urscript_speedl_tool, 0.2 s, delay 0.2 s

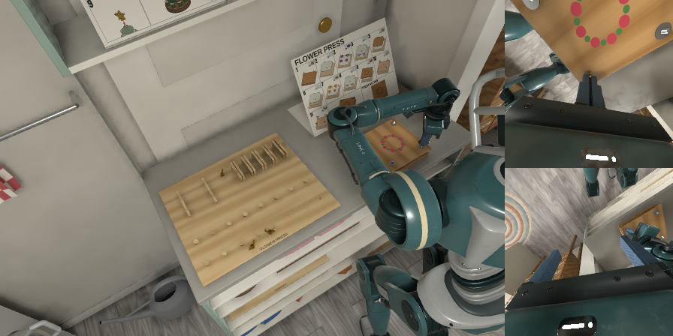R 642 658 696, 0 100 0, -99 0 -16, 110. L 467 902 757, 0 100 0, 30 0 95, 2. Base. Camera 980, -10 79 61, 99 12 0

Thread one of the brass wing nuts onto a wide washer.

speedl(in_tool([0.000, 0.000, 0.000, 0.00, 0.00, 0.00]), a=5) # right
rq_move(0) # right
speedl(in_tool([0.000, 0.000, 0.000, -0.02, -0.03, 2.22]), a=5) # left
rq_move(255) # left
set_base([0.000, 0.000, 0.00])
